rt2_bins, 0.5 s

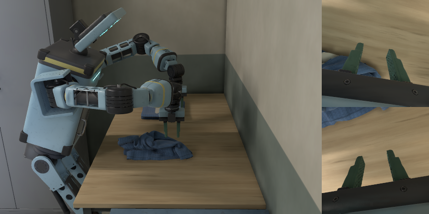R 511 -189 172, -1 1 -100, 100 -2 -1, 43. L 534 160 169, 0 -2 -100, 100 -3 0, 44. Base. Camera 529 -1630 831, -4 94 -34, 100 3 -3

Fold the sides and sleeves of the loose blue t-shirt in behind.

0 140 151 95 126 128 128 163 128 128 128 128 128 128 151 128 128 128
